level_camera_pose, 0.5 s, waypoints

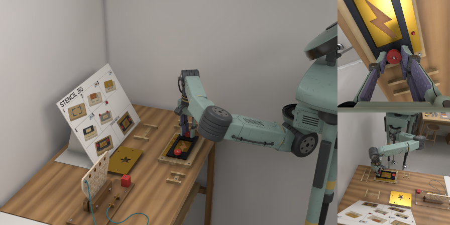R 89 995 1691, 0 100 0, -77 0 64, 28. Base. Camera 1048, 0 47 88, 100 -1 0
R522749673500600500423500564028 B500500500

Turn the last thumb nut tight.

R522749673500600500505500600000
